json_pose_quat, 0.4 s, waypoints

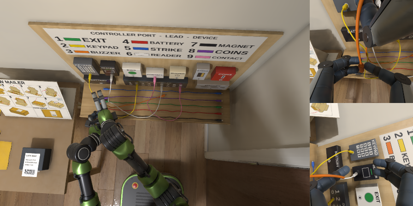R 625 240 328, 88 45 -14, 20 -10 97, 48, tips 0 -33 130, 12 32 131, -12 32 131. L 570 246 196, 83 13 -54, 3 -98 -19, 6, tips 0 14 130, 12 -8 131, -12 -11 131. Base. Camera 394 -37 1268, 22 3 -98, 5 -100 -2
{"right": {"position": [0.625, 0.240, 0.328], "rotation": [0.291, 0.452, 0.606, 0.587], "gripper": 0.048, "thumb": [0.000, -0.033, 0.130], "index": [0.012, 0.032, 0.131], "middle": [-0.012, 0.032, 0.131]}, "left": {"position": [0.570, 0.246, 0.196], "rotation": [0.090, -0.877, 0.034, -0.471], "gripper": 0.006, "thumb": [0.000, 0.014, 0.130], "index": [0.012, -0.008, 0.131], "middle": [-0.012, -0.011, 0.131]}, "base": [0.000, 0.000, 0.000]}

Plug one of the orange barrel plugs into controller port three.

{"right": {"thumb": [0.000, -0.034, 0.130], "index": [0.012, 0.033, 0.131]}, "left": {"gripper": 0.000, "thumb": [0.000, 0.002, 0.122], "index": [0.012, -0.002, 0.127], "middle": [-0.012, -0.002, 0.126]}}
